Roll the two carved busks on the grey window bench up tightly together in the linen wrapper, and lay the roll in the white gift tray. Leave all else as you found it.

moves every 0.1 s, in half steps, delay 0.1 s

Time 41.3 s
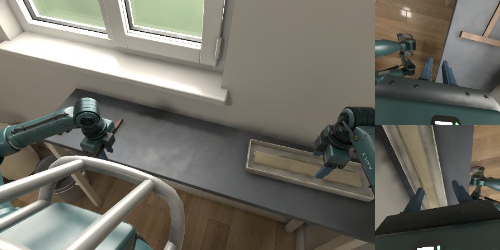C551 R601662341500600500474500403070e594612266 L432674356500600500533500595024e363635331

hold
hold
hold
hold
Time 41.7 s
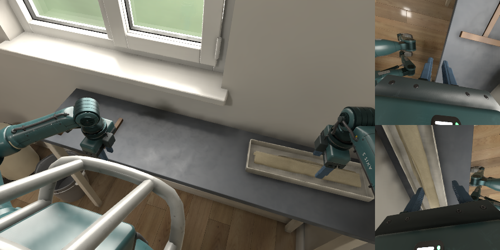C551 R601662341500600500474500403070e594612266 L432674356500600500533500595024e363635331

done
